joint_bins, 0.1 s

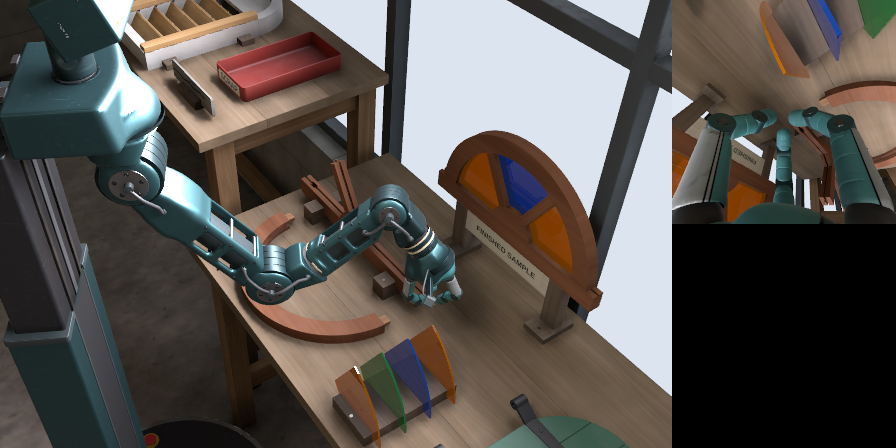R joints 0 31 101 -17 -92 -142, 593 -9 192, 15 16 -98, -77 64 -2, 17, tips 0 -19 150, 13 8 149, -14 8 149. Torso joints 691. Base. Camera 315 -1033 1329, 7 74 -67, 100 -9 -1

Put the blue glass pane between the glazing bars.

142 136 113 145 124 117 24 128 127 129 129 129 129 127 128 129 128 128 128 128
